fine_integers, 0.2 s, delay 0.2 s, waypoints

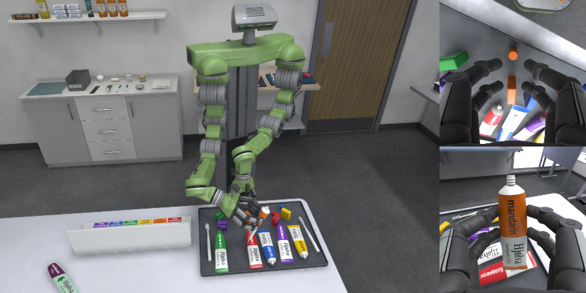R 590 -249 187, 63 70 -34, 76 -64 10, 31, tips 18 -23 146, 18 24 146, -18 27 146, -18 -25 146. L 387 -208 66, 0 1 -100, -5 100 1, 29, tips 19 22 146, 18 -22 146, -18 -22 146, -18 21 146. Base. Camera 1247 -691 1005, -76 34 -55, 41 91 -1
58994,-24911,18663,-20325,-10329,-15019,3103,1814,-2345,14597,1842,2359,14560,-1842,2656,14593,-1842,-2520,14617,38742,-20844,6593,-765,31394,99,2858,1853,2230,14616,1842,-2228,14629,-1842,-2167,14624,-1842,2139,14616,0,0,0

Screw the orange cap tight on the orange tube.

58989,-24745,18802,-20218,-10344,-15057,1664,1813,-1265,14269,1842,796,14060,-1842,780,14045,-1842,-683,14058,38755,-20816,6577,-721,31386,11,2828,1857,2238,14615,1842,-2197,14576,-1842,-2216,14608,-1842,2148,14611,48,30,2
